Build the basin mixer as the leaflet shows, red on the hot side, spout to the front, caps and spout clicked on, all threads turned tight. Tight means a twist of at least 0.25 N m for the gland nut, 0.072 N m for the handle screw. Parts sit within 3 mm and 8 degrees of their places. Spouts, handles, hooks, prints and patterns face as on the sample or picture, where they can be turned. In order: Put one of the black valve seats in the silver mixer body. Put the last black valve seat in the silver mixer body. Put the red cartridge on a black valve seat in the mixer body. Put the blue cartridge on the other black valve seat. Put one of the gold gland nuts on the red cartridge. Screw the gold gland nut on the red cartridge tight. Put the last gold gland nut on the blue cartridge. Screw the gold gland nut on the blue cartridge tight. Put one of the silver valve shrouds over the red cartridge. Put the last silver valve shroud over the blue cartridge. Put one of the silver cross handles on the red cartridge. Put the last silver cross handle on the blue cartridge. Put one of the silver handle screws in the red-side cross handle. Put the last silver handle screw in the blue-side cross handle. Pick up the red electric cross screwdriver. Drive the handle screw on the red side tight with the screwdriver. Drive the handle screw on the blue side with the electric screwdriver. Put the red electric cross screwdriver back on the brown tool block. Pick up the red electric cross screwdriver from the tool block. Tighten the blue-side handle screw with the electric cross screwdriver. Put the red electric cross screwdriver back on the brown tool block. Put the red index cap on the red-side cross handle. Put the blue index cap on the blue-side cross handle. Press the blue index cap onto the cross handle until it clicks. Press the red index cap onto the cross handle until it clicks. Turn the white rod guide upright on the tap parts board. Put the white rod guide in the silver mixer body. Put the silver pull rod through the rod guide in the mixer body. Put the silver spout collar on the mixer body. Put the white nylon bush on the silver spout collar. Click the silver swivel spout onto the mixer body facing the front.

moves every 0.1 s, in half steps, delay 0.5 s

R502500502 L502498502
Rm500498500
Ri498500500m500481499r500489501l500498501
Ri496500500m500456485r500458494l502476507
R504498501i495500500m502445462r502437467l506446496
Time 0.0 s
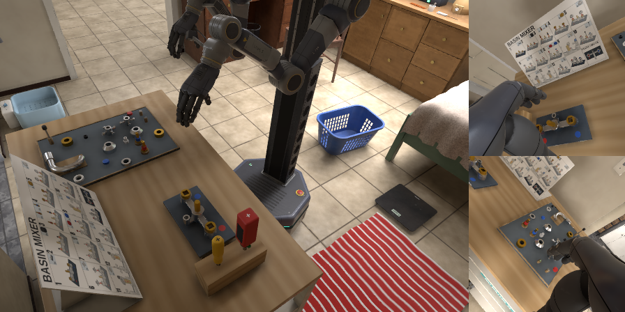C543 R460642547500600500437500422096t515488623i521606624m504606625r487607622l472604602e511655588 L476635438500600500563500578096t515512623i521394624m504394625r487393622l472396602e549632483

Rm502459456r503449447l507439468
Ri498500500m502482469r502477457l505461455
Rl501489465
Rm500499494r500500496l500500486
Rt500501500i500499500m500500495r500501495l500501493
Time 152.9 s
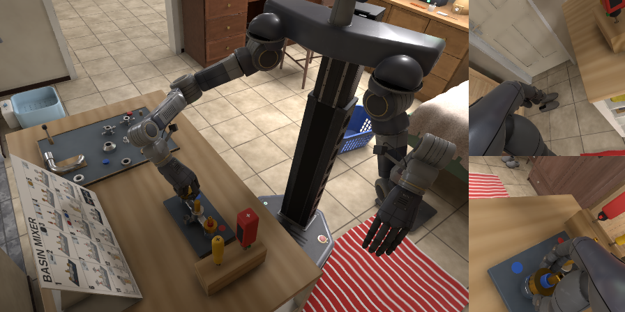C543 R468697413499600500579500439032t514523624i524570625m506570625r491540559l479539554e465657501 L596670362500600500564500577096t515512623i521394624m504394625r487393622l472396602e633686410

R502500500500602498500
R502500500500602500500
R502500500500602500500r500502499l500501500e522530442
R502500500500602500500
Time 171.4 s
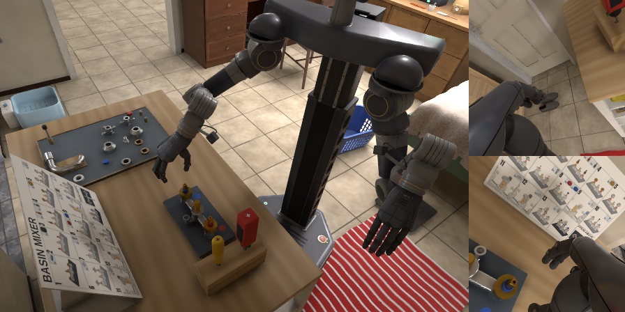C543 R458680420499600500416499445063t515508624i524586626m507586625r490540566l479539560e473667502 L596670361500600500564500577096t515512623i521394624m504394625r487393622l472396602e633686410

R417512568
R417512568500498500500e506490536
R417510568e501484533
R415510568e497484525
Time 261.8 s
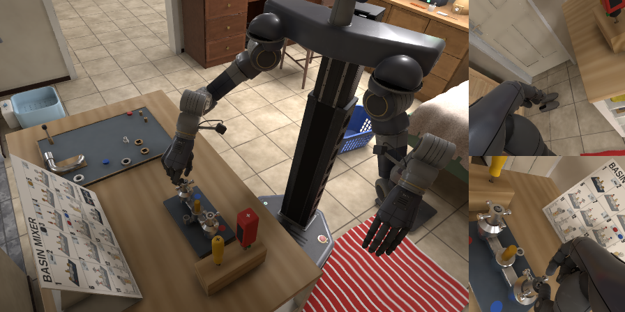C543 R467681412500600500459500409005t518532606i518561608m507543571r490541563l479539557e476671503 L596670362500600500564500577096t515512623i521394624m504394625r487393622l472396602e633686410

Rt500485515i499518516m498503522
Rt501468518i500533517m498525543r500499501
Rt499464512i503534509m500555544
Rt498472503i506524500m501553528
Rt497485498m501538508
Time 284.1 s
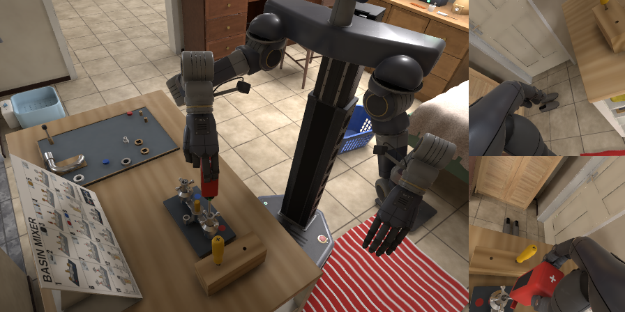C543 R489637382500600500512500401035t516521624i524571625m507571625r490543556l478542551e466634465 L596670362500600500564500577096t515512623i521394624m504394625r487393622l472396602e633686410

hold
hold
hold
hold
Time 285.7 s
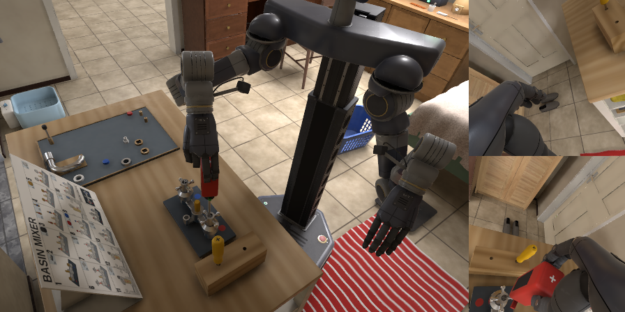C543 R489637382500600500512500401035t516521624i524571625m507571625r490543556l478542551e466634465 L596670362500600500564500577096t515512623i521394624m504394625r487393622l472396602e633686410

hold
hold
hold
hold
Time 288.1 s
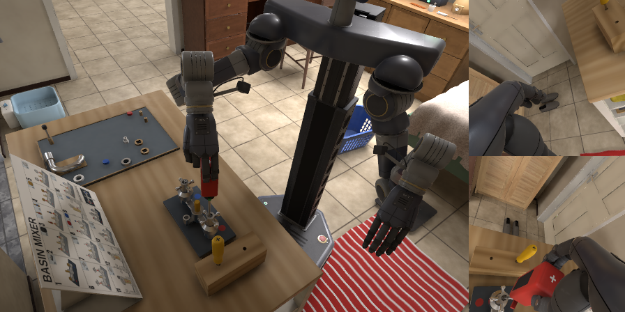C543 R489637382500600500512500401035t516521624i524571625m505571625r490543556l478542551e466634465 L596670362500600500564500577096t515512623i521394624m504394625r487393622l472396602e633686410

hold
hold
hold
hold
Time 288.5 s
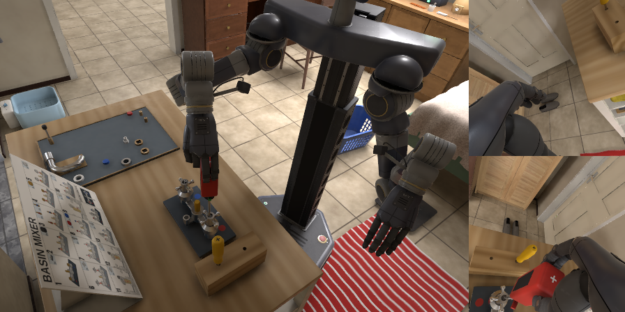C543 R489637382500600500512500401035t514521624i524571625m506572625r490543556l478542551e466634465 L596670362500600500564500577096t515512623i521394624m504394625r487393622l472396602e633686410

hold
hold
hold
Rt505541484m500479492
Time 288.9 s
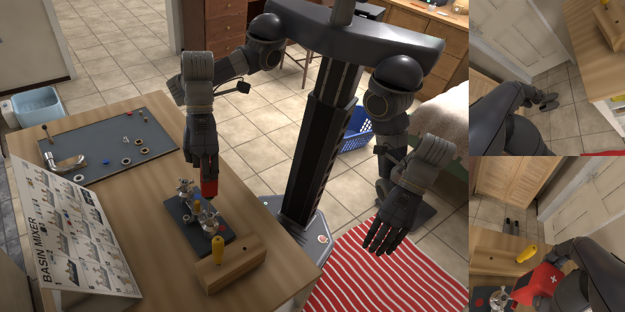C543 R489637382500600499512500401035t514521624i524571625m506572625r490543556l478542551e466634465 L596670362500600500564500577096t515512623i521394624m504394625r487393622l472396602e633686410

hold
hold
hold
hold
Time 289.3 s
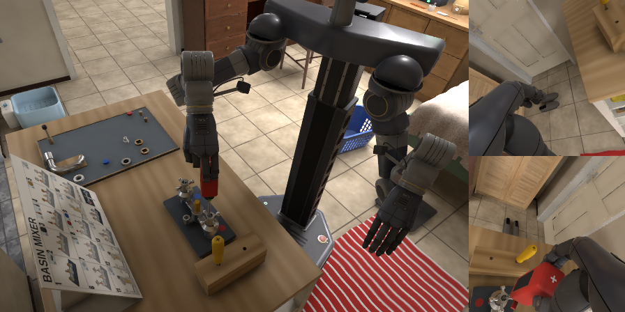C543 R489637382500600499512499401035t514521624i524571625m506572625r490543556l478542551e466634465 L596670362500600500564500577096t515512623i521394624m504394625r487393622l472396602e633686410

hold
hold
hold
Rt506541484
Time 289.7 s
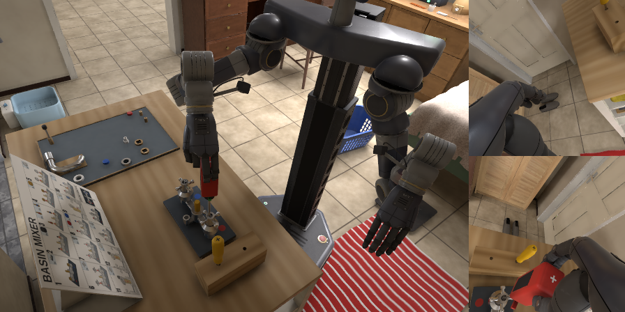C543 R489637382500600499512499401035t514521624i524571625m507572625r490543556l478542551e466634465 L596670362500600500564500577096t515512623i521394624m504394625r487393622l472396602e633686410

hold
hold
hold
hold
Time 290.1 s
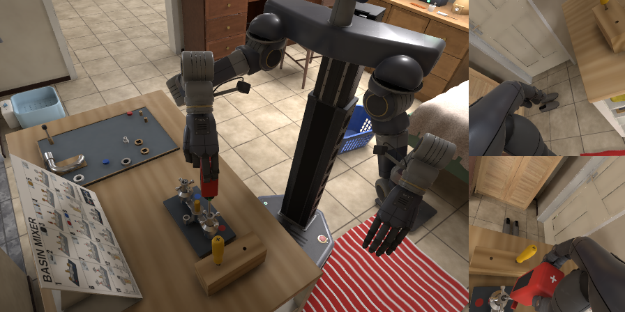C543 R489637382500600499512500401035t514521624i524571625m507572625r490543556l478542551e466634465 L596670362500600500564500577096t515512623i521394624m504394625r487393622l472396602e633686410

hold
hold
hold
hold
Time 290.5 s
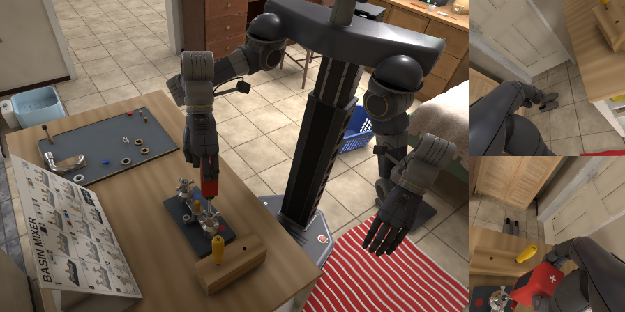C543 R489637382500600499512500401035t515521624i524571625m507571625r490543556l478542551e466634465 L596670362500600500564500577096t515512623i521394624m504394625r487393622l472396602e633686410

hold
hold
hold
hold
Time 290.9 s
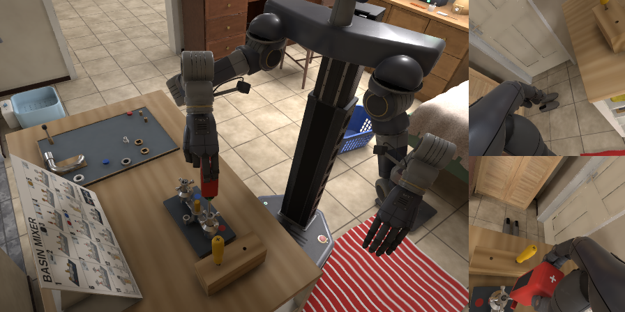C543 R489637382500600500512500401035t515521624i524571625m507571625r490543556l478542551e466634465 L596670362500600500564500577096t515512623i521394624m504394625r487393622l472396602e633686410

hold
hold
hold
hold
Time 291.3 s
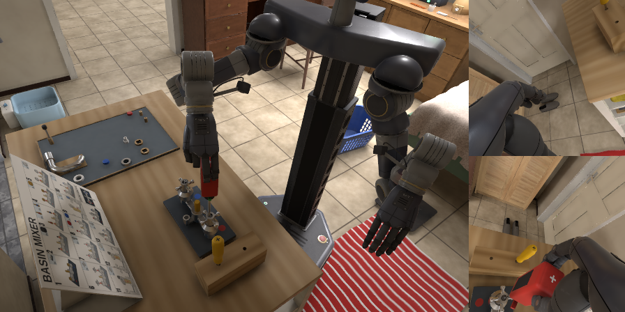C543 R489637382500600500512500401035t515521624i524571625m507571625r490543556l478542551e466634465 L596670362500600500564500577096t515512623i521394624m504394625r487393622l472396602e633686410

hold
hold
hold
hold
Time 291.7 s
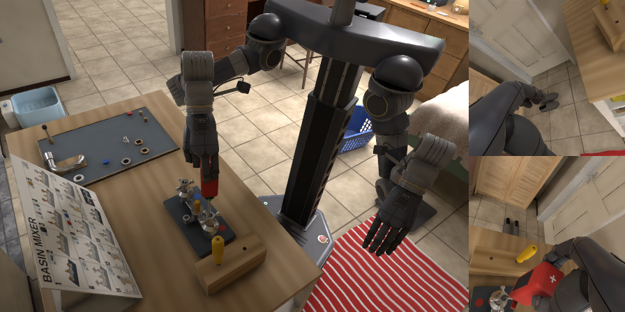C543 R489637382500600500512500401035t515521624i524571625m507571625r490543556l478542551e466634465 L596670362500600500564500577096t515512623i521394624m504394625r487393622l472396602e633686410

hold
hold
hold
hold
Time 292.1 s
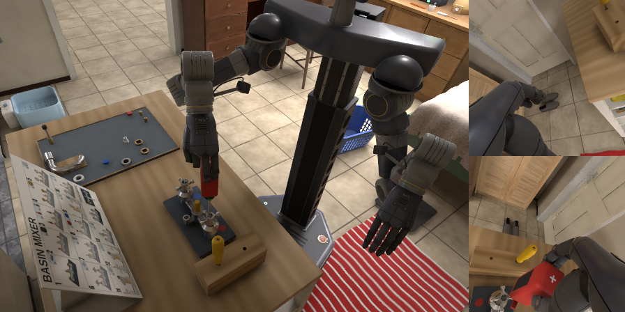C543 R489637382500600499512500401035t515521624i524571625m507571625r490543556l478542551e466634465 L596670362500600500564500577096t515512623i521394624m504394625r487393622l472396602e633686410

hold
hold
hold
hold
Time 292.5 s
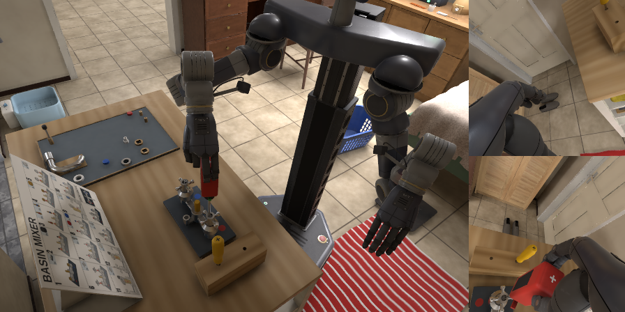C543 R489637382500600499512500401035t515521624i524571625m507571625r490543556l478542551e466634465 L596670362500600500564500577096t515512623i521394624m504394625r487393622l472396602e633686410

hold
hold
hold
Rt506541484
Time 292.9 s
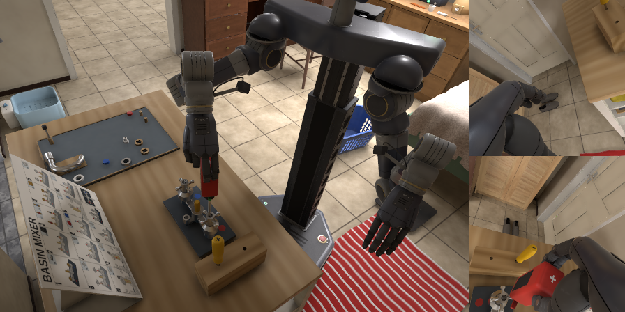C543 R489637382500600499512500401035t515521624i524571625m507571625r490543556l478542551e466634465 L596670362500600500564500577096t515512623i521394624m504394625r487393622l472396602e633686410

hold
hold
R499504504
R499500504
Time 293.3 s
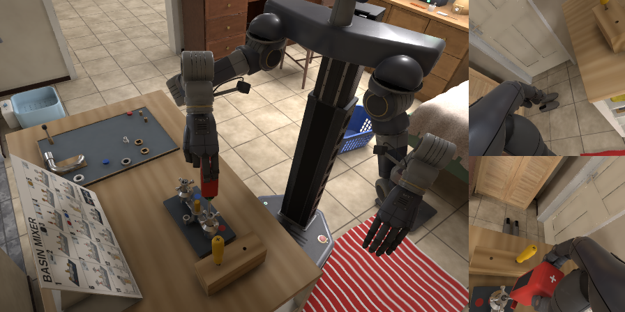C543 R489637382500600499512500401035t515521624i524571625m507571625r490543556l478542551e466634465 L596670362500600500564500577096t515512623i521394624m504394625r487393622l472396602e633686410

R500498502500496498500
R500496502500490498500
R501494504500486500500
R501494504500486500500
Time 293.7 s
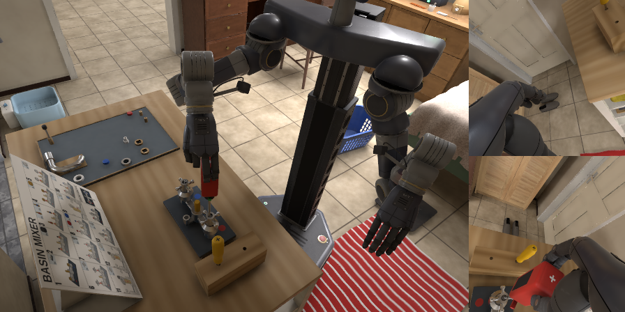C543 R489637382500600500512500401035t517521624i524571625m507571625r490543556l478542551e466634465 L596670362500600500564500577096t515512623i521394624m504394625r487393622l472396602e633686410

R503492503500486500500
R502494502500486500500
R500494502500488500500
R501496504500490500500
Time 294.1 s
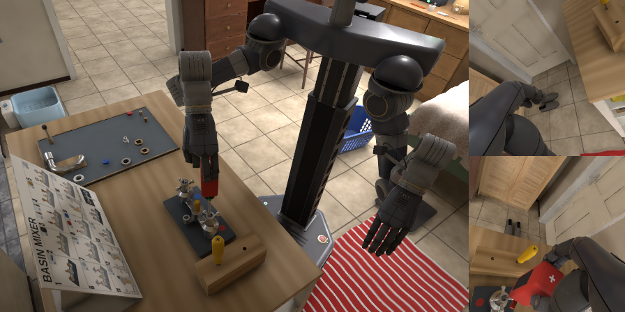C543 R489636382500600500516500401035t517521624i524572625m507571625r490543556l478542551e466634465 L596670361500600500564500577096t515512623i521394624m504394625r487393622l472396602e633686410

R501496504
Rt503541484
hold
hold
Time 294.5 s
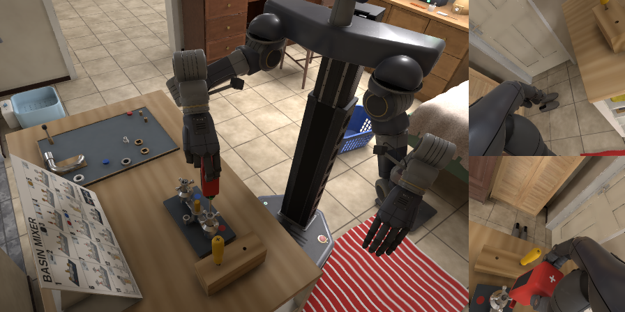C543 R489636382500600500527500404035t517521624i524572625m507571625r490543556l478542551e467633464 L596670361500600500564500577096t515512623i521394624m504394625r487393622l472396602e633686410

R501498504498500500500
hold
R501500504
R501502504
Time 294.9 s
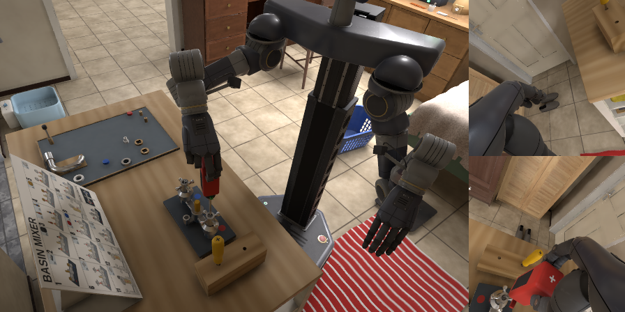C543 R489636382500600500530500405035t517521624i524571625m507571625r490543556l478542551e467633464 L596670361500600500564500577096t515512623i521394624m504394625r487393622l472396602e633686410

R500502502
R500502502
hold
hold
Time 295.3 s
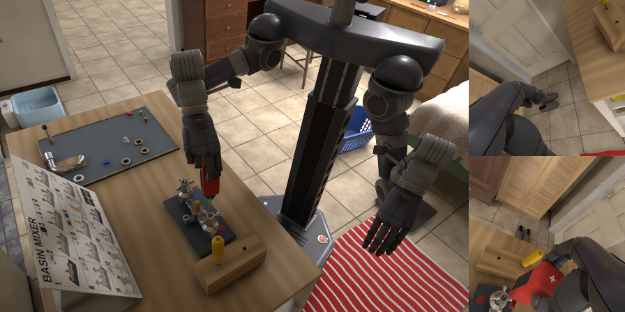C543 R489636382500600500530500405035t517521624i524571625m507571625r490543556l478542551e467634464 L596670361500600500564500577096t515512623i521394624m504394625r487393622l472396602e633686410

hold
R501498504
R501500504
hold
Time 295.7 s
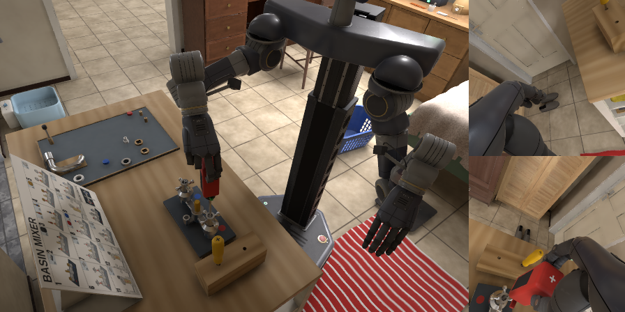C543 R489637382500600500530500405035t517521624i524571625m507571625r490543556l478542551e467634464 L596670361500600500564500577096t515512623i521394624m504394625r487393622l472396602e633686410

hold
hold
R500500502t502541484
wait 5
R500502502
